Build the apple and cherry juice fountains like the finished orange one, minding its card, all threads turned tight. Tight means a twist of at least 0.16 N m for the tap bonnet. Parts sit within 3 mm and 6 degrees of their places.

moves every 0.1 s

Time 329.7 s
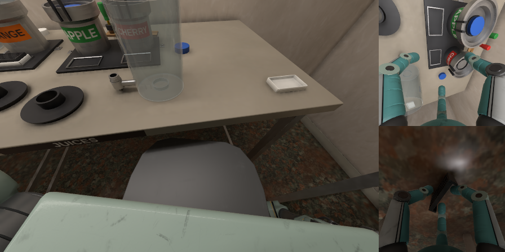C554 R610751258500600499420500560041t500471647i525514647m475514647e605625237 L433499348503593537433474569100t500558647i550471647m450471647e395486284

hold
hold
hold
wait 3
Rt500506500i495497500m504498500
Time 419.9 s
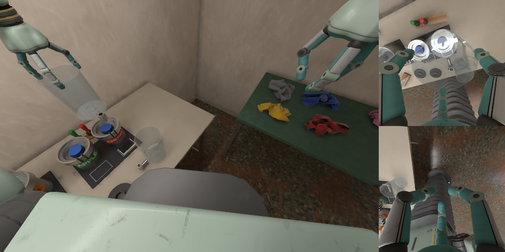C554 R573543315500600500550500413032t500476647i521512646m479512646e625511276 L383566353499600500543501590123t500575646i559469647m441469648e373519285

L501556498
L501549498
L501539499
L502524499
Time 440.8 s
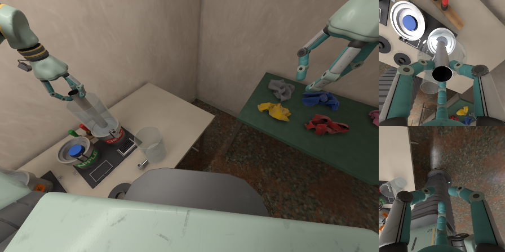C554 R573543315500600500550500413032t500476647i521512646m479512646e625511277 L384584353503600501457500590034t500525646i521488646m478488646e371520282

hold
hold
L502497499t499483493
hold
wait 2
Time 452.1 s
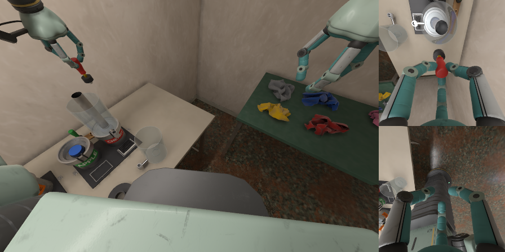C554 R573543315500600500550500413032t500476647i521512646m479512646e625511277 L397556365492598516401491507019t500517646i516490647m485491646e377526295

L528474472e502481493
L516485483
L507493493t501485492i480514487m517509490
Lt501485493i481514488m516509491
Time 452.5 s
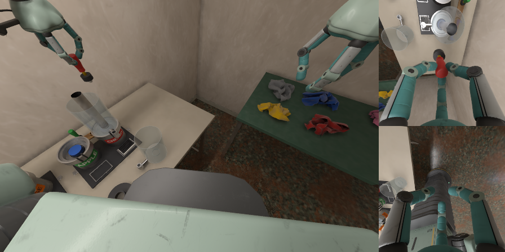C554 R572543315500600500550500413032t500476647i521512646m479512646e625511277 L404550358492598516401491507019t500517646i516490647m485491646e377521293

hold
hold
L501498498500501500500
hold
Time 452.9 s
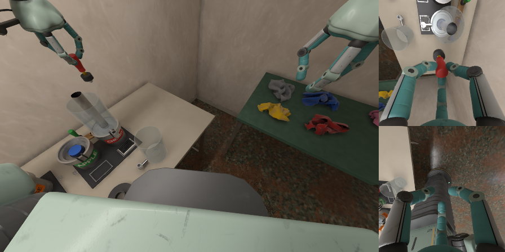C554 R572542315500600500550500413032t500476647i521512646m479512646e625511277 L404550358493599515401492508020t500517646i516491647m485492646e377521293

B500499503
B501498513
B503496528
L500499499 B505494543
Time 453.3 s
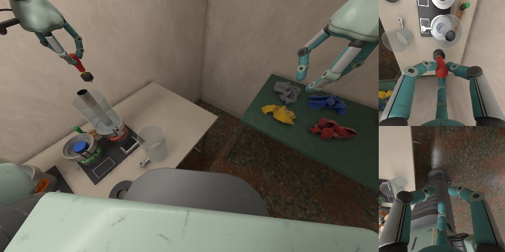C554 R573542315500600500550500413032t500476647i521512646m479512646e625511275 L404549358493599516401491508020t500517646i516491647m485492646e378521295

B506491556
B507490565
B508489572
B508489575
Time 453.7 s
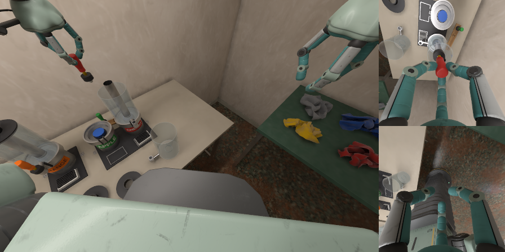C554 R573543315500600500550500413032t500476647i521512646m479512646e625511273 L404550358493599515401491508020t500517646i516491647m485492646e378521296

B508489575
B508489572
B507490566
B506492557
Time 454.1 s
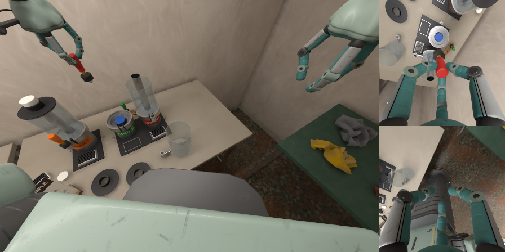C554 R572542315500600500550500413032t500476647i521512646m479512646e625511277 L404550358493599516401492508020t500517646i516491647m485492646e377521293

B505494544
B503495530
B501497515
hold
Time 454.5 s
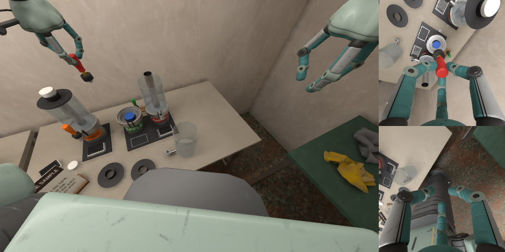C554 R572543315500600500550500413032t500476647i521512646m479512646e625511276 L404550358493599515401492508020t500517646i516491647m485492646e377521292

hold
hold
hold
hold
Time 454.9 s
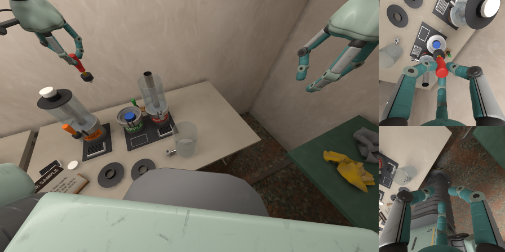C554 R573542315500600500550500413032t500476647i521512646m479512646e625511277 L404550358493599516401491508020t500517646i516491647m485492646e377521293

hold
hold
hold
L509505489
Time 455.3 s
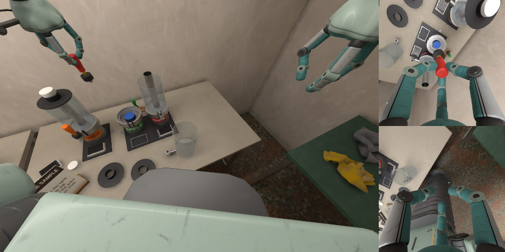C554 R572543315500600500550500413032t500476647i521512646m479512646e625511277 L404550358493599515401491508020t500517646i516491647m485492646e377521293

L519514481
L530524471
L536529466
L540532463
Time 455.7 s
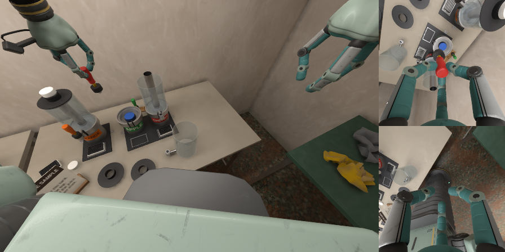C554 R573542315500600500550500413032t500476647i521512646m479512646e625511277 L414558349492598516401491508020t500517646i516491647m485492646e375526292

L542533463t501482491i478515485m518510489
L544535467t501480489i476517483m521512487
L546537473t501478488i473518481m523513485
L548539483t501479488
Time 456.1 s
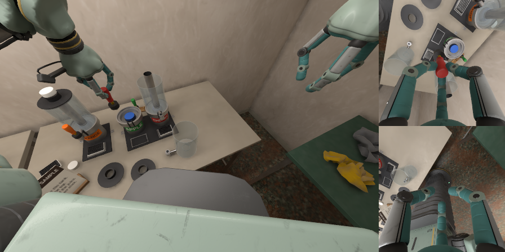C554 R573542315500600500550500413032t500476647i521512646m479512646e625511277 L429571339492598516401491508019t500517646i516491647m485492646e375533295

L549540493t501479488
L549540505500501499500t501479488
L548539515t501484492i480515487m516509491
L546537524t501484492i479515486
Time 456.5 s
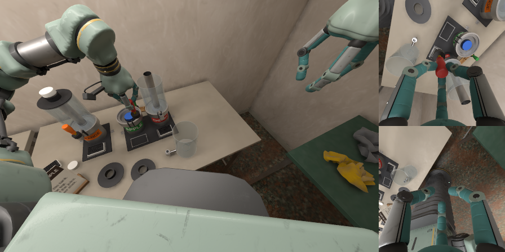C554 R572543315500600500550500413032t500476647i521512646m479512646e625511277 L445585341493598516401491509019t500517646i516491647m485492646e384541307

L543535530500500500500t501484492
L541533532t501482491i477516484m519511489
L539531532t501480489i474518481m522512486
L534527528t501479488i473518480m523513485
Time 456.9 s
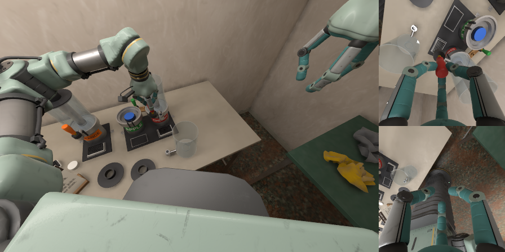C554 R572543315500600500550500413032t500476647i521512646m479512646e625511277 L459596352492599515401491509019t500517646i516491647m485492646e397547318

L527522523t501479488
L517513514t501479488
L508506506t501481490i476517483m520511488
Lt501485493i480515487m515508492
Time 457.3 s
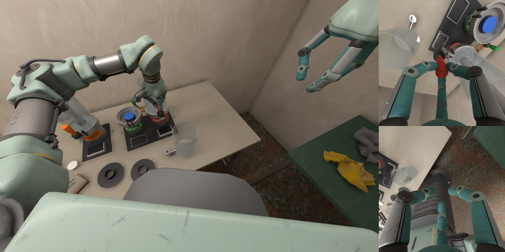C554 R572543315500600500550500413032t500476647i521512646m479512646e624511276 L465601357492599515401491509019t500517646i516491647m485492646e404551322

Lt501485493
Lt501485493
Lt501484493
Lt501484492i480514487
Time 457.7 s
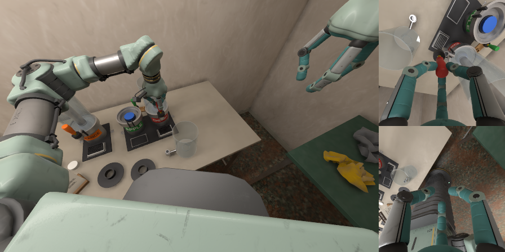C554 R572542315500600500550500413032t500476647i521512646m479512646e625511277 L465601357493598516401491509020t500517647i516491647m485492646e404551322

Lt501484492
Lt501484492
Lt501484492
Lt501484492
Lt501484492
Lt501484492
L499499499t501484492
L498499499t501484492
Lt501484492
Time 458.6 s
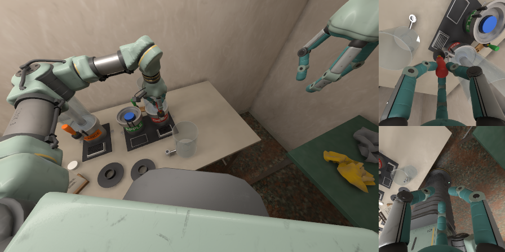C554 R572543315500600500550500413032t500476647i521512646m479512646e624511277 L465601358493598516401491509020t500517646i516491647m485492646e404551322

L498499499t501484492m514508492
Lt501484492
Lt501484492
Lt501484492i479515487
Lt502484492
L497500505t502484492
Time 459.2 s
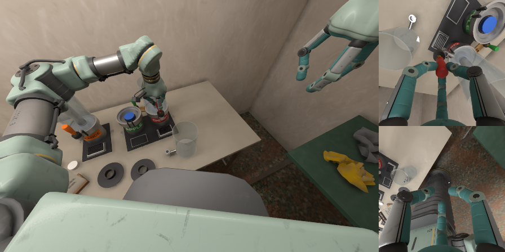C554 R572543315500600500550500413032t500476647i521512646m479512646e625511277 L464602358493598516401491509020t500517646i516491647m485492646e404551322

L492501517499500499500t502484492
L489504524498500498500t502484492
L489509523497500498500t502484492
L492511515t502484492
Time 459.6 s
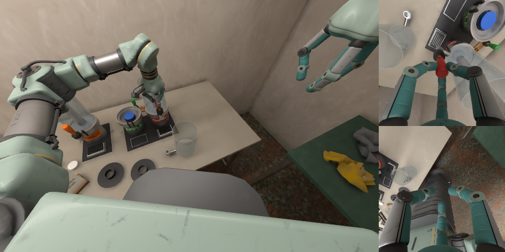C554 R572543315500600500550500413032t500476647i521512646m479512646e625511277 L461604365494599513401493509020t500517646i516491647m485492646e404552322

L496509507t502484492i479515486
L498505501t502484492
L500503499t502484492
L500503499t502484492
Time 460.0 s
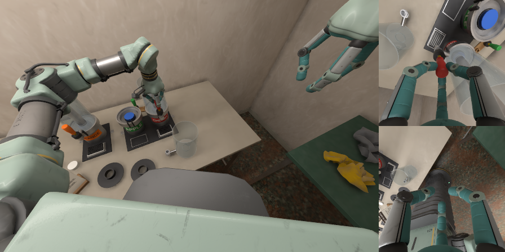C554 R572543315500600500550500413032t500476647i521512646m479512646e625511277 L461606366494599513401493509020t500517646i516491647m485492646e404554322

L500504499t502484492
Lt502484492
L499502499t502484492
Lt502484492
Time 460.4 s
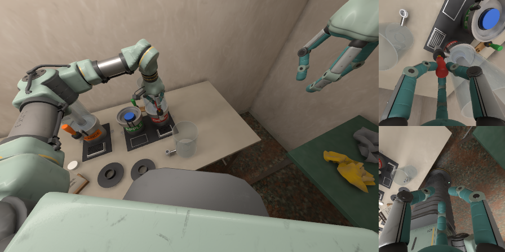C554 R572543315500600500550500413032t500476647i521512646m479512646e625511277 L461608366494599513401493509020t500517646i516491647m485492646e404555322

Lt502484492m514507493
Lt502484492
L500498498t502484492
L500499498t502484492
L500505499t502484492
L500513499t502484492
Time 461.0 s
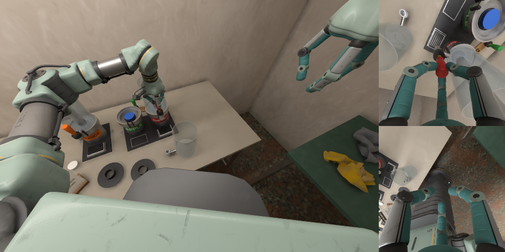C554 R572543315500600500550500413032t500476647i521512646m479512646e625511277 L461608366494599513401493509020t500517646i516491647m485492646e404555322

L499517499t502484492
L499516498t502484492
L499510498t502484492
Lt502484492
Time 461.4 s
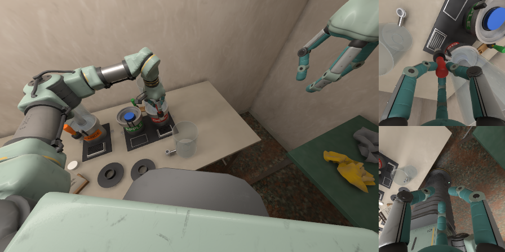C554 R572543315500600500550500413032t500476647i521512646m479512646e625511277 L461614366494599513401493509020t500517646i516491647m485492646e404559321

L500500499t502484492
Lt502482491i477517484m517509491
Lt502480489i475518481m520510488
Lt502478488i472519479m522512487
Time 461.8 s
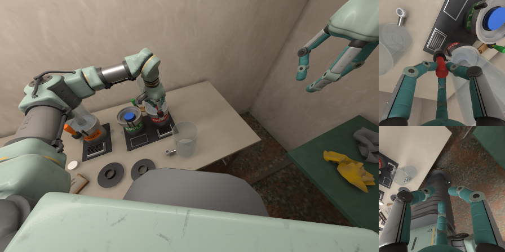C554 R572543315500600500550500413032t500476647i521512646m479512646e624511277 L461614366494599513401493509019t500517646i515491646m485492646e404559322

Lt501489494i485510491m512506494
Lt500501500i500500501m500500501
L499499499496500498500t500502500i501499500m499499500
L499499500490501496500t500502500i502499500m498498500
L500500500t500503500i503498500m497498500
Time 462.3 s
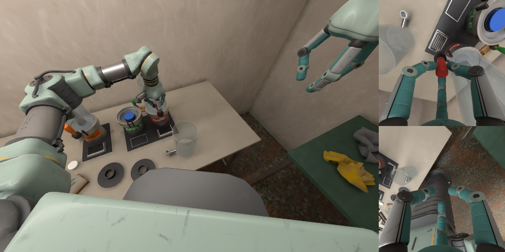C554 R572543315500600500550500413032t500476647i521512646m479512646e624511277 L461614366497600506401496510025t500520646i518489647m483490646e404559322

L501501500498501499500t500508500i507496500m493496500
L501502498507500503500t500515500i513493500m486492500
L500504496514500506500t500514500i512493499
L500506495517500508500
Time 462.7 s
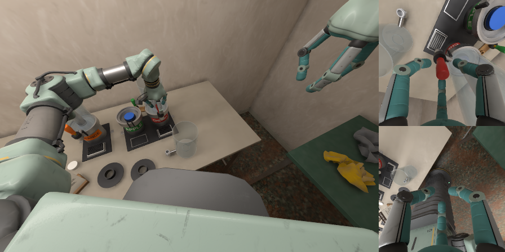C554 R572543315500600500550500413032t500476647i521512646m479512646e625511276 L461616366493599514401492510053t500535647i529483647m470483646e405559321

L501508495518500508500i504498500
L501512497515496506500e504501502
L501518498509489504500m499499500e510501505
L501521500504480502500e516500508
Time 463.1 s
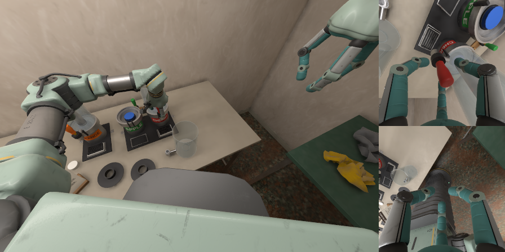C554 R572542315500600500550500413032t500476647i521512646m479512646e625511277 L461620366485595528401484501058t500537647i532481647m468482646e405560322

L501522500501472501500e520505509
L501519500500466500500e522508509
L501515499500464500500
L501510499500467500500
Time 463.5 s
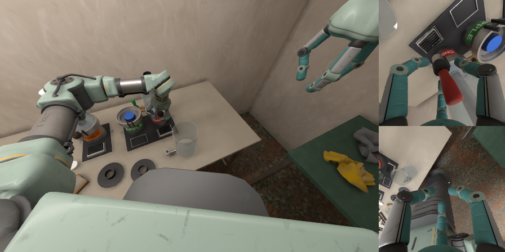C554 R572543315500600500550500413032t500476647i521512646m479512646e624511277 L461627366475595520408483463058t500537647i532481647m468481646e411562324

L500505500500475500500
L500502500500484500500
L499501499
hold
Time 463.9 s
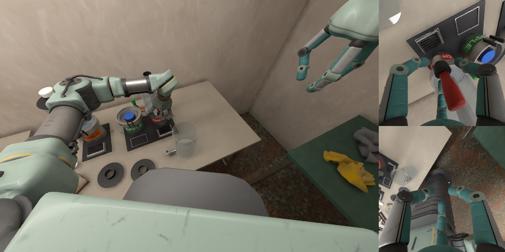C554 R572542315500600500550500413032t500476647i521512646m479512646e624511277 L461628366471595515417483447058t500537647i532481647m468481646e415564326

hold
hold
L499499499501497500500t500496500i496503500m503502500
L499499500501495500500t500495500m504502500
Lt500495500i495503500m504502500
